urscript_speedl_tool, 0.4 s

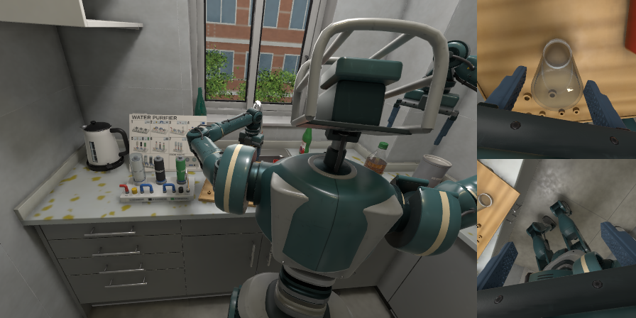R 522 227 603, 0 100 0, 74 0 -67, 110. L 90 541 979, -1 100 0, 89 1 -46, 76. Base. Camera 686, 3 50 87, 100 -7 0

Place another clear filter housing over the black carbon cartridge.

speedl(in_tool([0.000, 0.000, 0.000, 0.00, 0.00, 0.00]), a=5) # right
rq_move(0) # right
speedl(in_tool([0.000, 0.000, 0.001, 0.00, 0.00, 0.00]), a=5) # left
rq_move(147) # left
set_base([0.000, 0.000, 0.000])
